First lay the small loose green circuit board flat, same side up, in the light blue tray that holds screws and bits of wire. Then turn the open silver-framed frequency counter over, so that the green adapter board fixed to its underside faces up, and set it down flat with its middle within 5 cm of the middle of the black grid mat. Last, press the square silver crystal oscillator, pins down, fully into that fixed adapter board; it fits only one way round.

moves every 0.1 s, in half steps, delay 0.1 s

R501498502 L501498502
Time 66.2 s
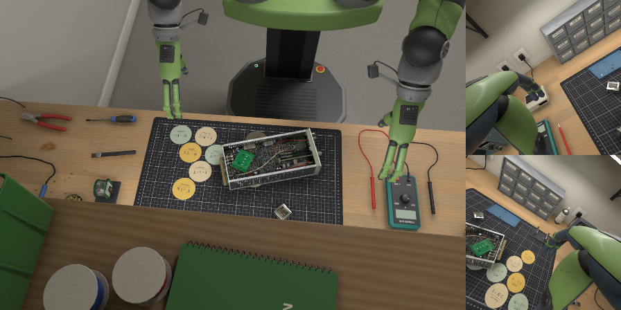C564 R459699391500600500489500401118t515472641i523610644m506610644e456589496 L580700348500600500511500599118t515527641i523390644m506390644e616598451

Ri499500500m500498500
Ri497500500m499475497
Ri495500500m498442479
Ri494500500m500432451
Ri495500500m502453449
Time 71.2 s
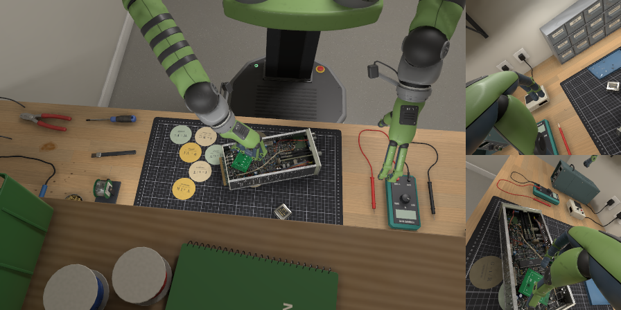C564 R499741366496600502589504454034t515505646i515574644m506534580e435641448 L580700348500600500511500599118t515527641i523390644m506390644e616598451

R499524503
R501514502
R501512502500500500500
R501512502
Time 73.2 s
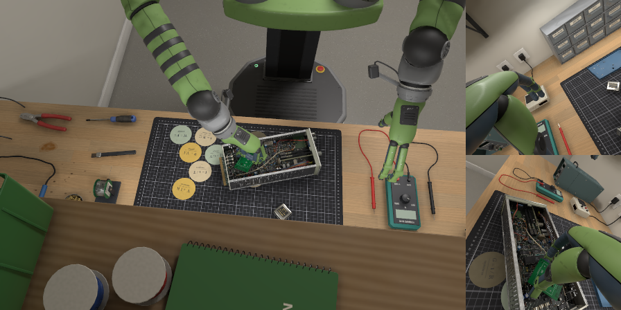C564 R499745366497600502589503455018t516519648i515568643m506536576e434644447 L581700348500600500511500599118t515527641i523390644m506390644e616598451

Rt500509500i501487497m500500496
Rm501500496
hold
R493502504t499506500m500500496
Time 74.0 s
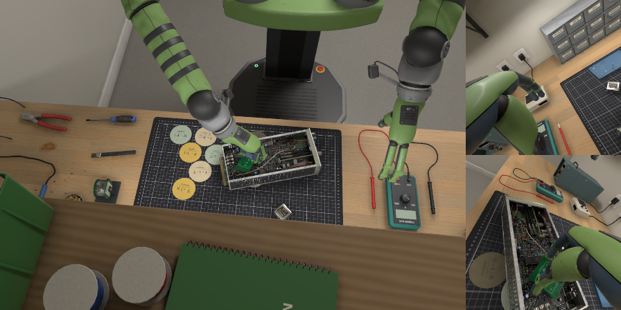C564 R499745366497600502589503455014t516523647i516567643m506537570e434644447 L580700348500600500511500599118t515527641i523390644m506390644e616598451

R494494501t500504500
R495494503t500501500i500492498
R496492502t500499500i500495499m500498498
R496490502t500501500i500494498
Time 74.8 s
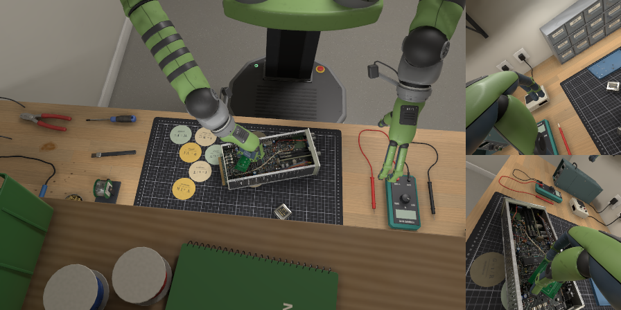C564 R498743367497600502589503455008t517524647i516557641m506536570e434643448 L580700348500600500512500599118t515527641i523390644m506390644e616598451

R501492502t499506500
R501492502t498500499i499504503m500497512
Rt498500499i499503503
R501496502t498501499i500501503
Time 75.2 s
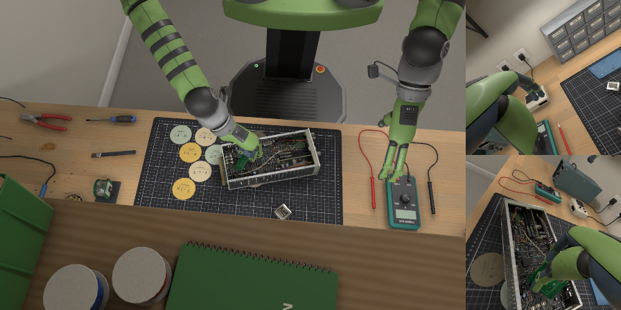C564 R498742366497600502589504455005t517526647i515558643m507534576e434642448 L580700348500600500511500599118t515527641i523390644m506390644e616598451

Rt498504499i500497501m500499505
Rt498504499i500495500
Rt498505500i499494500
Rt499505500i500494500
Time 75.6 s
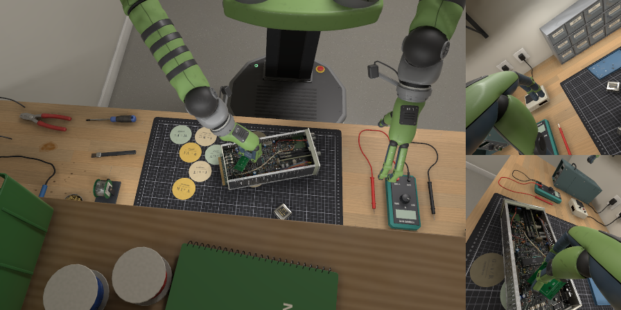C564 R498742366497600502589504455000t516529646i515553644m507534579e434642448 L580700348500600500511500599118t515527641i523390644m506390644e616598451

R501498502t499505500i500494500
Ri500494499
R501496502t498501499i500496498
R504486503t499507499i501493496m500499498
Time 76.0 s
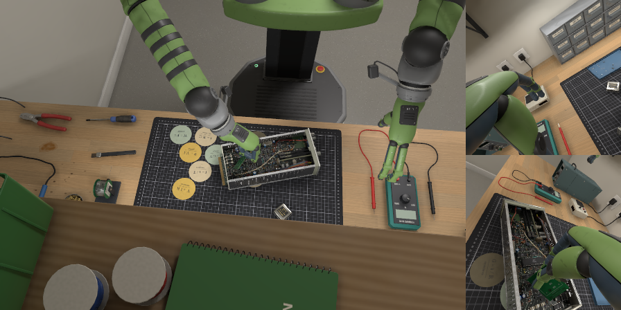C564 R498742366497600502589504455000t516531646i515547644m507534579e434642448 L580700348500600500511500599118t515527641i523390644m506390644e616598451

R504476503t499513499i502490495m500500496
R501462502t500514499
R501454502t499515499i501489496m500500496
R501450502500502500500i501489495m500500496
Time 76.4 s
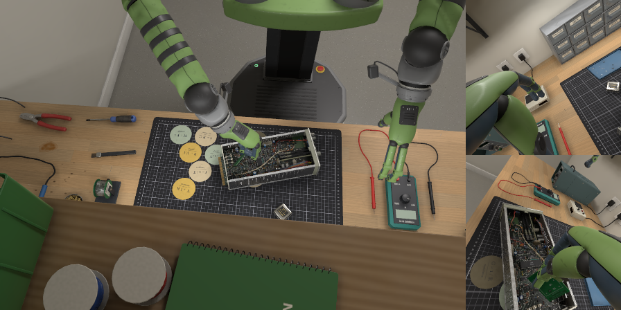C564 R498736366497600502589503455000t517533646i515547643m506535577e434639449 L580700348500600500511500599118t515527641i523390644m506390644e616598451

R501454502t499513499i502488495
R501470502m500500496
hold
hold
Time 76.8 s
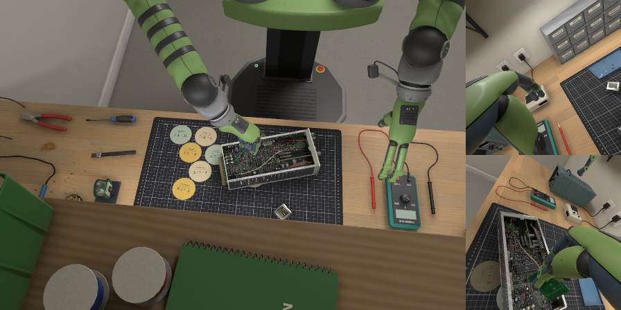C564 R499730366497600502589504454000t516534646i516547644m506536574e435636451 L580700348500600500511500599118t515527641i523390644m506390644e616598451

Rm501500496
hold
R501498497501502502500t500518498i502483491
R499498482499510503500t501530495i504473485m500500496
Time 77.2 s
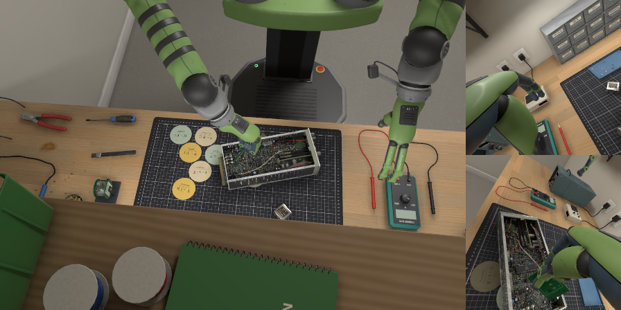C564 R499730366496600502588504454000t517535646i515547644m507536574e435636451 L580700348500600500511500599118t515527641i523390644m506390644e616598451

R501498463498520505500t501534493i505470482
R500498441497532506500t501534493i506469482
R503498426498538508500i506469481m500500496
R501498418498542508500
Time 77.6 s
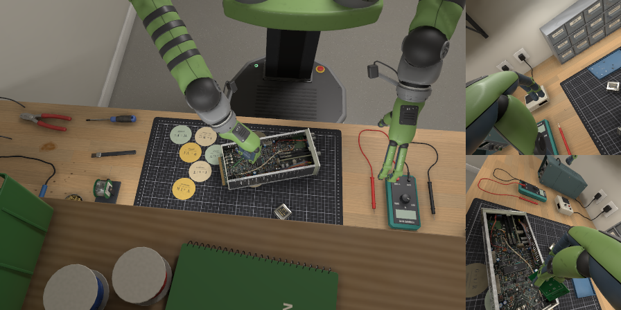C564 R498731355493600502578507437000t517536646i515547644m506536572e442634447 L580700348500600500511500599118t515527641i523390644m506390644e616598451

R503498417496544509500i506468481
R500498416496546509500
R502498415496546509500m501500496
R502502415496544509500
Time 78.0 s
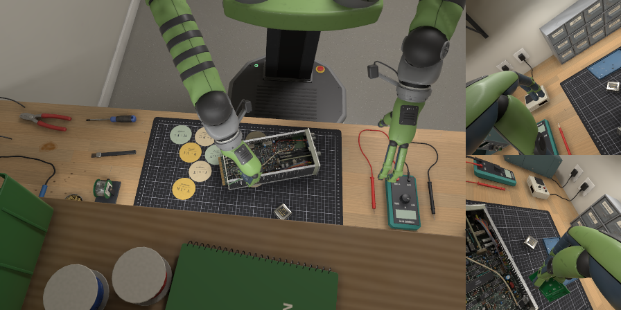C564 R498731341489599504560509420000t517536646i515547644m506536571e457632439 L580700348500600500511500599118t515527641i523390644m506390644e616598451

R502510415494544510500
R500520416494544510500
R500532416494544510500
R500546416496544509500
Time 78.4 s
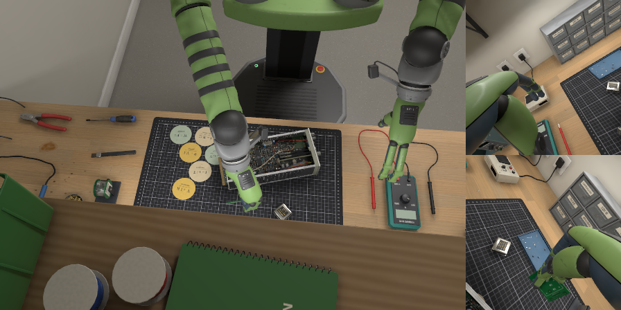C564 R498735324485599505532510406000t517536646i515547644m507536571e474638431 L581700348500600500511500599118t515527641i523390644m506390644e616597451

R502558419496542509500
R501558431496538509500
R502550449497528506500
R500530475497516504500
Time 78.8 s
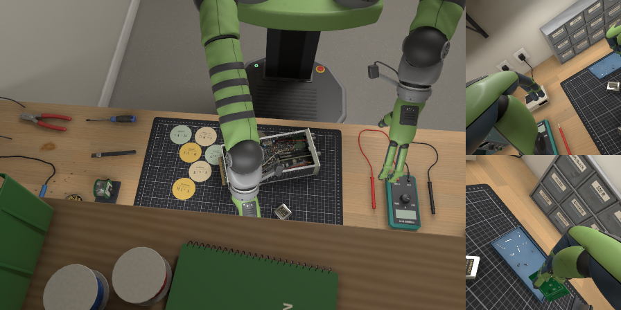C564 R498744312482598508510510401000t517536646i515547644m507536571e488656423 L581700348500600500511500599118t515527641i523390644m506390644e616597451

hold
hold
R499500503498500501500
hold
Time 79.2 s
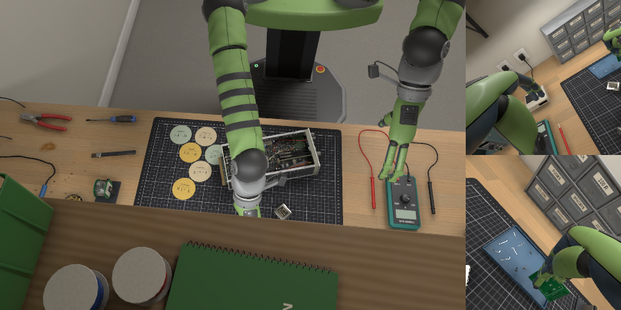C564 R498745311482598507509509401000t517536646i515547644m507536571e490659423 L581700348500600500511500599118t515527641i523390644m506390644e616597451

R499502503498498501500
R498510505496494500500
R496520509492490498500
R495528512489488497500
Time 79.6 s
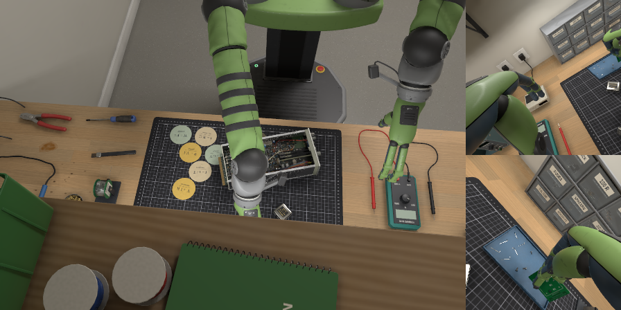C564 R498748312482598503513506401000t517536646i515547644m507536571e489657423 L581700348500600500511500599118t515527641i523390644m506390644e616597451

R495528512490488499500
R500522509
R500516504497496499500t500522497i504479489m500500497
Rt500505500i501495498m500500499
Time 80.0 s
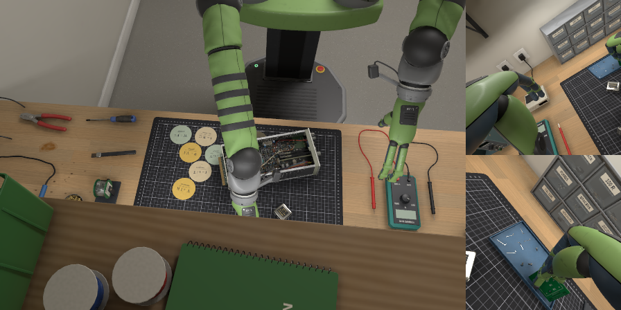C564 R498752312482598499518502402000t517536646i514547644m507536571e487656424 L581700348500600500511500599118t515527641i523390644m506390644e616597451

R497500504501500497500t500499500i500501500
R493498504502500495500t500499500i500501500
R489492504500500491500m500500499
R485486501499500489500t499499500i500500499
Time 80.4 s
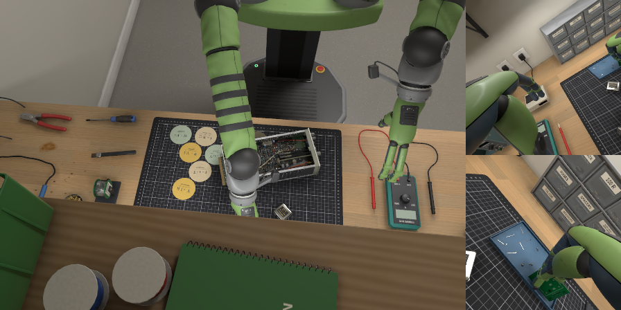C564 R496752312486599499518502402000t517534646i515549645m506535572e484656424 L581700348500600500511500599118t515527641i523390644m506390644e616598451

R484482500500500488500t499496500i500503499
R484482495500500488500t498488501i500510499m500500503
R482486496500502488500t498493500i501506499m500498504
R483492498499500489500t498491500i500507500m500498505
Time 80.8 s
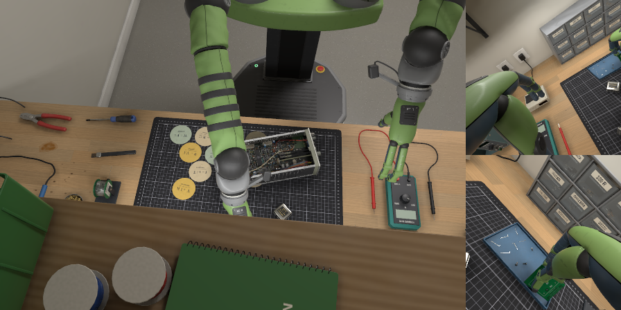C564 R494749311493600500517501402004t517526647i515557643m506534575e479657424 L580700348500600500511500599118t515527641i523390644m506390644e616597451

R485496501500500491500m500499505
R488500502500500491500t499490499i500508500
R495502503501500490500t499495499i500503500m500500504
R496506502t499490499i500507500m500501504
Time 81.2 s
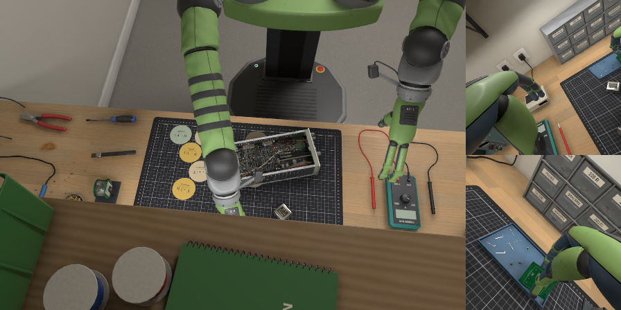C564 R492749311498600500518500402012t517521647i515563643m506533578e474658424 L580700348500600500511500599118t515527641i523390644m506390644e616597451

R496506502503500496500t499494499i500503501
R499506503504500500500t499489498i500508500m500501503
R498506501505500502500t499495499i500502500
R498506501505500502500t499490498i500506500
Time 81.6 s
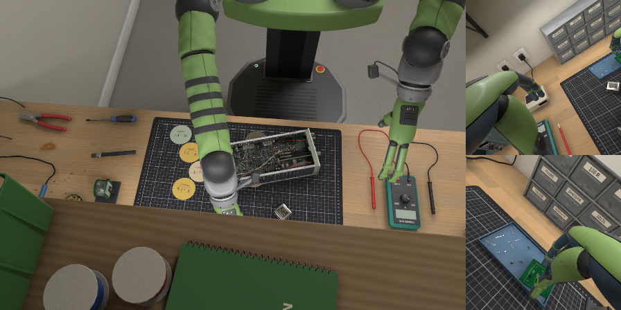C564 R492751311499600503518503402021t517516647i515570644m506533581e474661424 L580700348500600500511500599118t515527641i523390644m506390644e616597451

R498508501505500502500t499494498i500501500
R498506501504500500500t499489498i500507500
R497506499504500500500t498494499i500501500
R496506497505500502500t498489498i500506500
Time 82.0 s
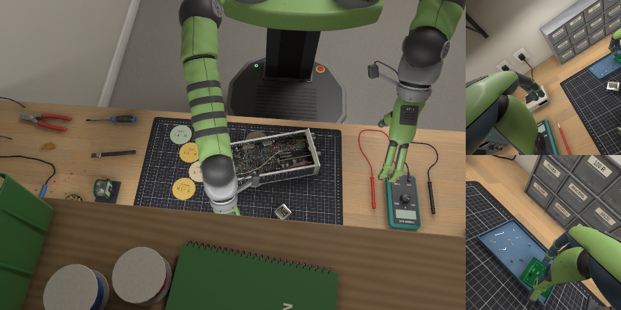C564 R491753311499600506518506402029t517510646i515574644m506533582e475665423 L580700348500600500511500599118t515527641i523390644m506390644e616597451

R496502493505500502500t499495499i500501500
R498502492t499491498i500507500
R496500493t499490498i500509500
Ri500510500m501500499
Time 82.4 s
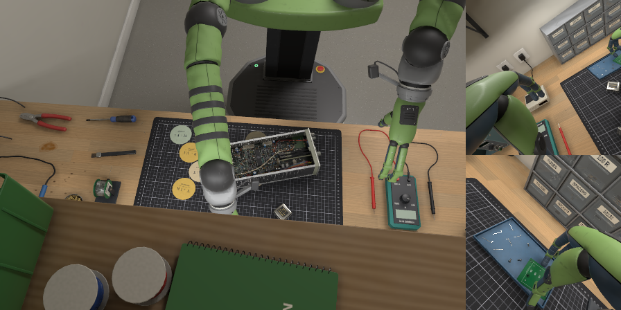C564 R491753309498600508518508402038t516503645i515579643m506534582e478671422 L581700348500600500511500599118t515527641i523390644m506390644e616597451

R498496501t499494499i500509500
R502486504i500507500
R502470504
R502450504i500499501
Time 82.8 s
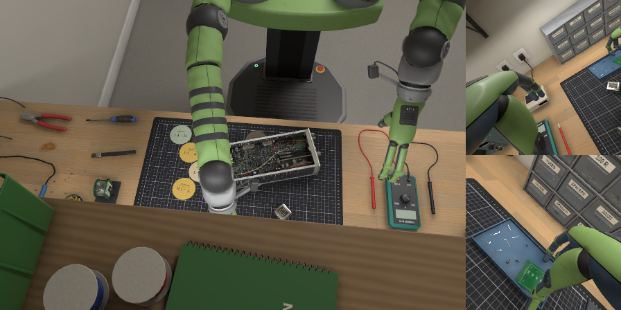C564 R491750309498600508518508402048t516498644i515589643m507533581e478671422 L580700348500600500511500599118t515527641i523390644m506390644e616597451

R500436504i500496500
R500430504i500496500
R502432504
R502444504
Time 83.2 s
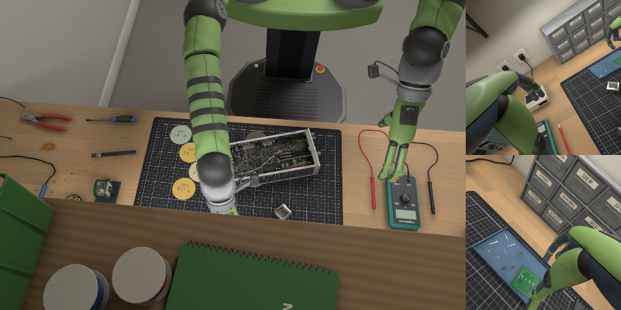C564 R491740309498600508518508402047t515498644i515585644m507533581e478664423 L580700348500600500511500599118t515527641i523390644m506390644e616597451

R500456504
R500476504
hold
hold
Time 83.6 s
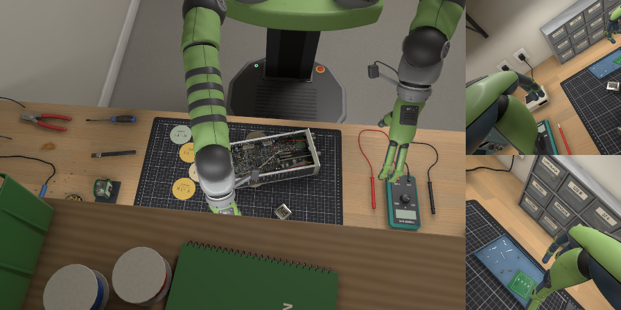C564 R491734309498600508518508402047t515498644i515585644m507533581e478661423 L580700348500600500511500599118t515527641i523390644m506390644e616597451

R499498503
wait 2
Rt499496500i501505501m499501507
Rt499487500i504514501m498511533
Rt500482499i506521501m497540555
Rt500480496i507520499m500567551
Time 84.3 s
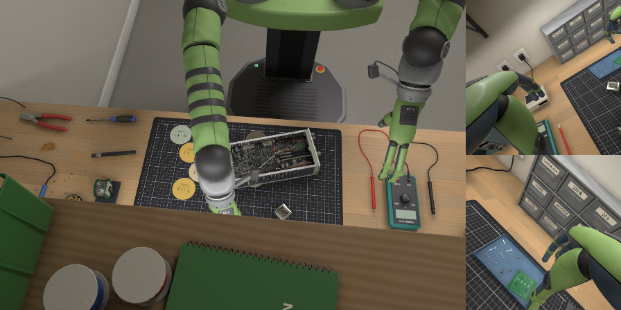C564 R491735309498600508518508402060t515490645i517594645m505537603e478661423 L580700348500600500511500599118t515527641i523390644m506390644e616597451

Rt500485496m501563528
hold
Rm501516500
hold
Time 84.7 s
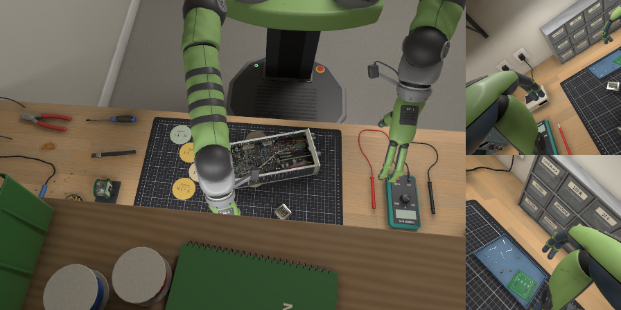C564 R491735309498600508518508402118t515473641i523610644m506606644e478661423 L580700348500600500511500599118t515527641i523390644m506390644e616597451

R499496507502504499500t500505502i500496500m500495500 L494500506t500497501i500504500m500504500
R496490518504510498500t500510502i500490500m500488500 L477508517496496500500t500491502i500509500m500509500
R491484530505520497500t500512504i500488500m500488500 L461514525493494499500t500490502i500512500m500512500
R485476544508530498500t500511501i500488500m500489500e483436518 L461512525493496499500t500491503i500512500m500512500
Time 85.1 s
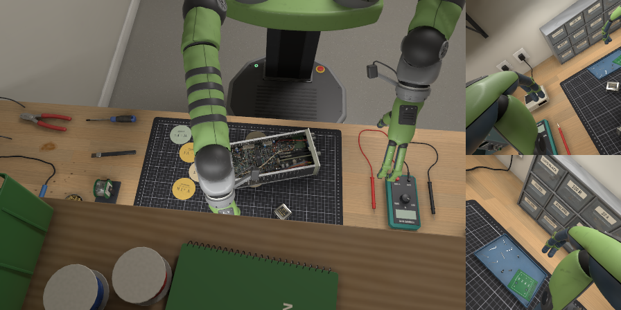C564 R490733311500600510512510401103t515482644i523601644m506599644e477657424 L577702349500600498510502600106t515519643i523399644m506398644e612596452

R482472555510538497500t500510500i500488500m500488500 L470508521495498498500t500490501i500512500m500512500
R482470560511542496500i500488500m500488500 L477508517496496500500t500490500i500512500m500512500
R482470560511544496500t500505499i500488500m500488500 L470512521493496499500t500494499i500512500m500512500
R481470561513544495500t500506500i500488500m500488500 L460516526491494500500t500496499i500512500m500512500
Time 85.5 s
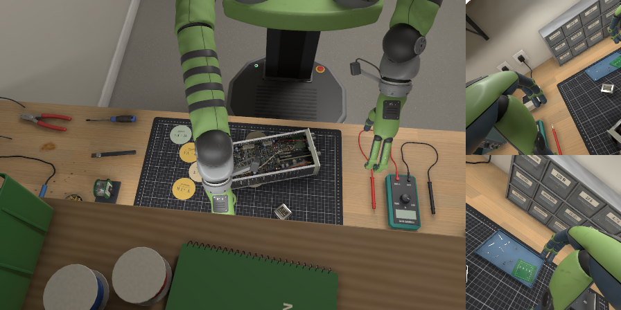C564 R488729320504599515491515402081t515491644i523588644m506586644e475642429 L573703352500600495508504600082t515509644i523412644m506412644e603595455

R481470561511544496500i500488500m500488500 L452518533490494499500t500498498i500512500m500512500
R479470562511542496500t500508499i500488500m500488499 L450518534491492500500t500491499i500512500m500512500
R482470562511542496500t500508501i500488500m500488500 L450518534490492499500t500491501i500512500m500512500
R481470561513542495500t500511502i500494500m500495500 L449518532490492499500t500490502i500506500m500510500
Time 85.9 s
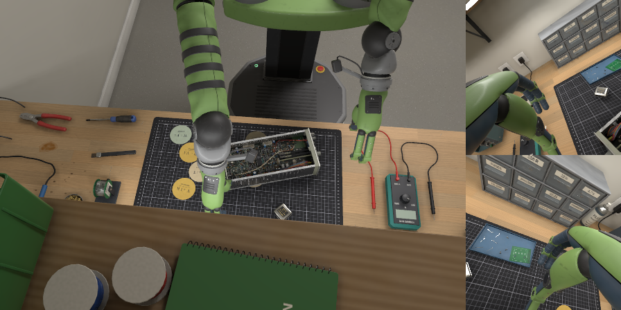C564 R484724331512597520466523409059t515498645i523572644m506571644e475631435 L564707357500599490504510599063t515505644i523427644m506427644e582595462

R482472560512542493500t500512501i500495500m500495500 L447518533490494499500t500488502i500505500m500505500
R481476561514542492500t500512501i500497500 L449516532490494499500t500488502i500504500m500503500
R481478561513542491500t500503500i500499500m500499500 L452518533490494499500t500489501i500503500
R479480562512542489500t500508501i499492498m500496499 L452518533490494499500t500497500
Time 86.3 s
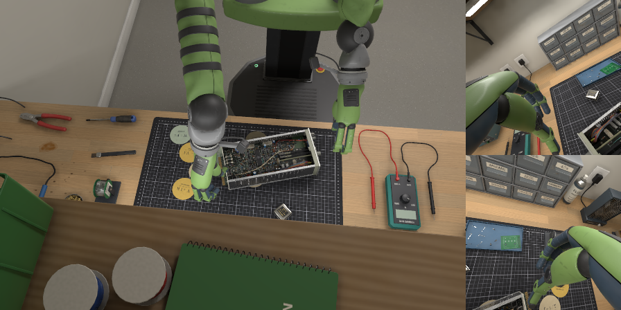C564 R481719343524594523442533425037t515513646i523565644m506565644e475623440 L554711363502599483499517599039t515489647i523435644m506435644e557601473

R479482562510542485500t500503500i500499500m501500500 L452520533491492500500t500492501i499507498m500504499
R481484561509540484500t500508501i500496499m500498499 L452520533491492500500t500498500i500501500m500501500
R481488561510538481500t500501500i500504501m500502501 L454522532491492500500t500496500i500499500m500499500
R481492561510538481500i500502501 L454524532490494499500t500495500i500501500m500500499
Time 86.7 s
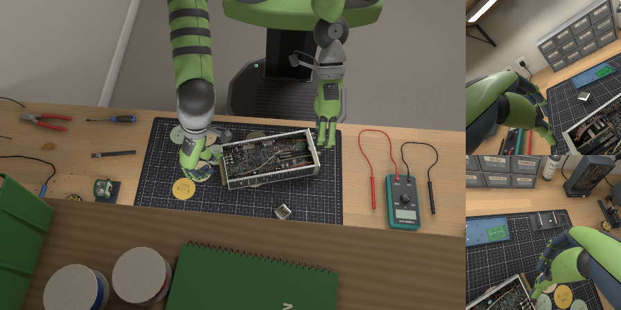C564 R478717352537591521430542442030t515518647i523562643m506563643e471616446 L546714367502598479495521598032t515485647i523438643m506437643e541610483

R481494561509538479500 L453526530490494499500t500501499i500498500m500499500
R482496560508538477500 L454528529490494499500t499499500
R480496559507536476500 L456528528491494500500
R480500559506536474500 L457532530491494500500
